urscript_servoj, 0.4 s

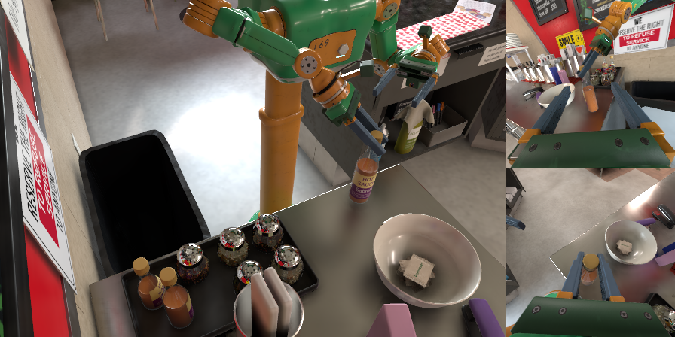R joints -35 135 38 124 -89 20 34, 426 -65 199, 53 52 -67, 69 -72 -1, 25. L joints -9 21 19 142 -86 70 -45, 323 55 212, 46 -89 -7, -89 -45 -11, 80. Torso joints 884. Camera 851 -549 760, -62 29 -73, 43 90 -1
servoj([-0.6120, 2.3545, 0.6563, 2.1715, -1.5587, 0.3511, 0.5900]) # right
rq_move(175) # right
servoj([-0.1491, 0.3584, 0.3321, 2.4786, -1.5067, 1.2170, -0.7813]) # left
rq_move(0) # left
set_torso([0.884])

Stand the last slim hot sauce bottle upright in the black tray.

servoj([-0.4191, 2.2566, 0.7634, 2.0368, -1.1728, 0.6556, 0.3426]) # right
rq_move(255) # right
servoj([-0.1491, 0.3586, 0.3312, 2.4796, -1.5085, 1.2167, -0.7800]) # left
